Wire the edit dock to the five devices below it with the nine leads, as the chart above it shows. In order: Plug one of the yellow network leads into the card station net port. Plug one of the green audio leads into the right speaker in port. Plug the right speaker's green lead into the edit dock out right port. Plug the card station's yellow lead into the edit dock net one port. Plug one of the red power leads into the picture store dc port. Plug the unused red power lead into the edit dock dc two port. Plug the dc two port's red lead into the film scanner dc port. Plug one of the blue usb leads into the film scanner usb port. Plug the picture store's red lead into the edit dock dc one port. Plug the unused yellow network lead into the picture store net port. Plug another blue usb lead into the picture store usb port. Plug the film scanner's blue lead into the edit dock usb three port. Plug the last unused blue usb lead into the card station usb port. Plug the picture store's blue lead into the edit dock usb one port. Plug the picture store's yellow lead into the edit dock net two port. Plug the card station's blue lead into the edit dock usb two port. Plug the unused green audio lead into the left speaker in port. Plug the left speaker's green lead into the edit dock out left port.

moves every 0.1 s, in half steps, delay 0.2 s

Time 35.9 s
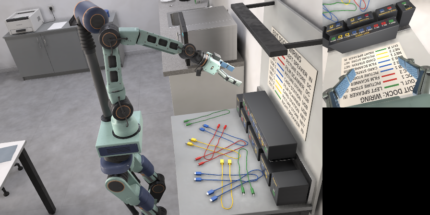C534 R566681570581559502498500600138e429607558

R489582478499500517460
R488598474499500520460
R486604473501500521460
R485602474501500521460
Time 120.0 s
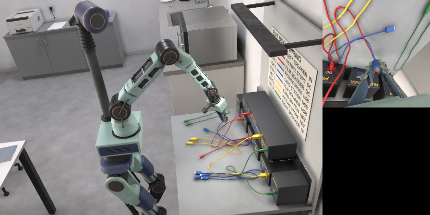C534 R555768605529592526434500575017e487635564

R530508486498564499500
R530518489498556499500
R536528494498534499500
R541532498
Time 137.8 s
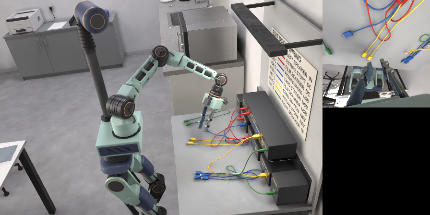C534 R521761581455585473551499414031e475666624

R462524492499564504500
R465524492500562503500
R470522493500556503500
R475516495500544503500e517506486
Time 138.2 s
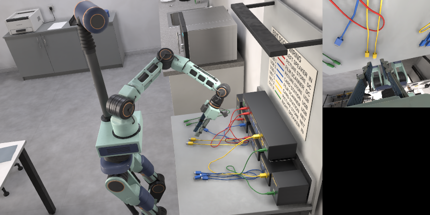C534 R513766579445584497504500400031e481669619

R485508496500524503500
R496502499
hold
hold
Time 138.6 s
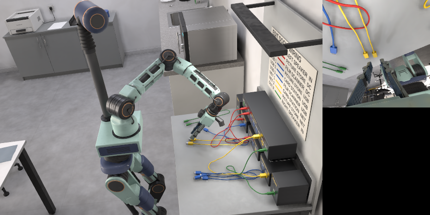C534 R509769578445583513477500403031e485670616

R492522501
R486542501
R487548503
R493546502
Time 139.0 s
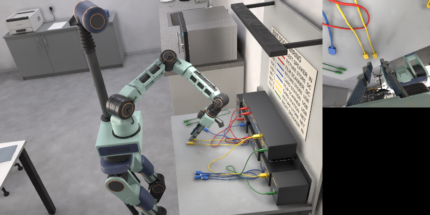C534 R508771578445583512478500402031e485671616

R496542502
R500536500
R500522500
hold
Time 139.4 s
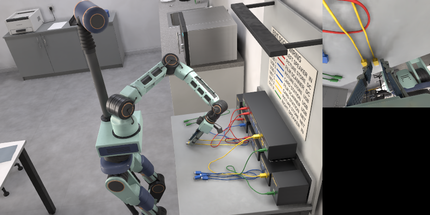C534 R506782579445583512478500402031e487676616

R500506500500502497490
R500506500500502497490
R500506500498500499490
R502506501500500500476
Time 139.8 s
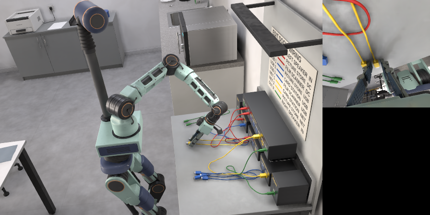C534 R506783579445583513477500403029e487677616

hold
hold
hold
hold
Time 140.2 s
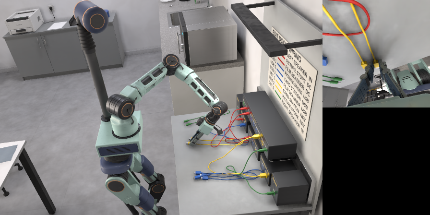C534 R506783579445583513477500403017e487677616

hold
hold
R500478500e489488507
R501450498498498499500e482472509
R505432497500486500500e481464507
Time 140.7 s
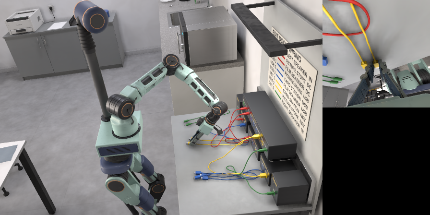C534 R506783579445583513477500403017e488677616

R514436493502472501500
R526452485499456502500
R532468480499442502500
R535476480499436502500
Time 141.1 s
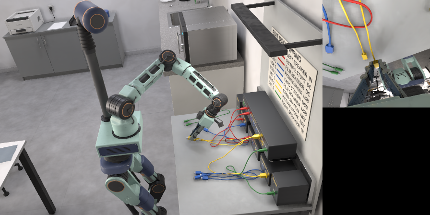C534 R508771578445583507487500401017e484670618

R538476480500434500500
R539476478500434500500e476494519
R538476480500434500500e472496524
R538476480500434500500
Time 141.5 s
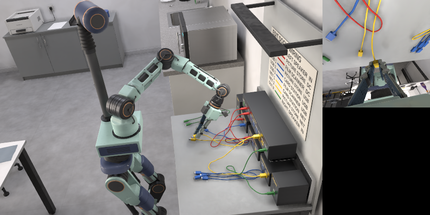C534 R515765574447583482533500406017e480669620

R538476480498436499500
R538478480498436499500
R538478480498434499500
R538482480498434499500
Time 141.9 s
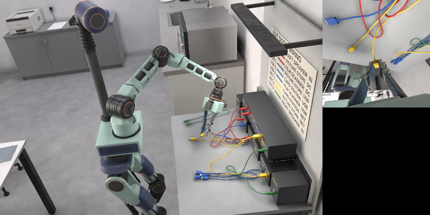C534 R524759569462583458574500433017e474666624

R538488480500436500500
R539496481500434500500
R538502482498436499500
R538508482498436499500
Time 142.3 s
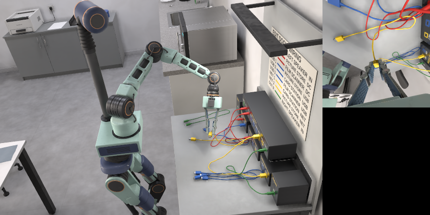C534 R531756565483583446596500470017e466660627

R538514482498436499500
R539518481500436500500
R538518482501436498500
R538516482501436498500
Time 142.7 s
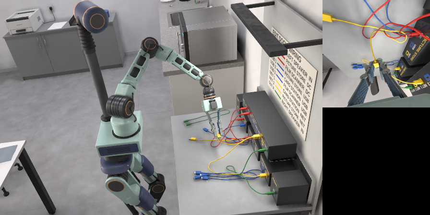C534 R541757561514582445597500525017e462652625

R537516481501434498500
R537518481500436500500
R539518481500434500500
R540516484503434500500
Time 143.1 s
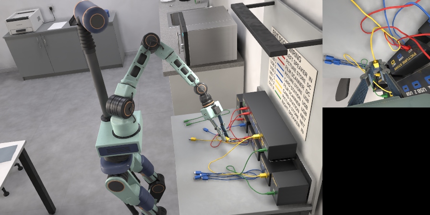C534 R549761557539582458573501568017e466642614

R538516485503434500500
R537514484503436500500
R536516485503440500500
R534526478503454500500
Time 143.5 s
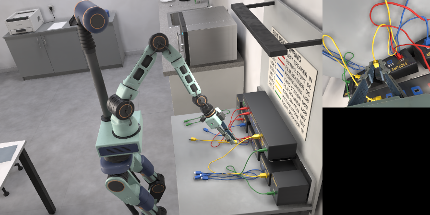C534 R558765553554582481532501595017e479633587

R534536471503470500500
R532536464502484501500
R532526459
R520514470
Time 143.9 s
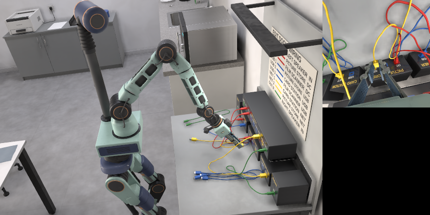C534 R564770550558582500499501600017e488635562

hold
hold
hold
R510502501500502500500
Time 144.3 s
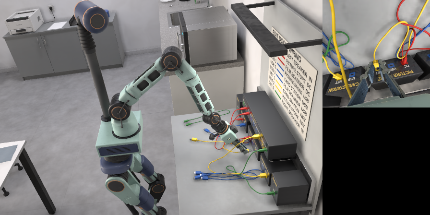C534 R570775543557582503494500600017e491639553

R521504499
R524506499
R521506499503502500500
R517504501
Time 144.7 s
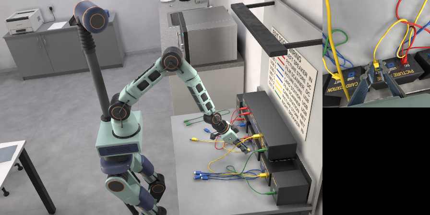C534 R572775543557582502495500600017e492640554

R513506500500500500500
R518504500
R523502501
R518500500
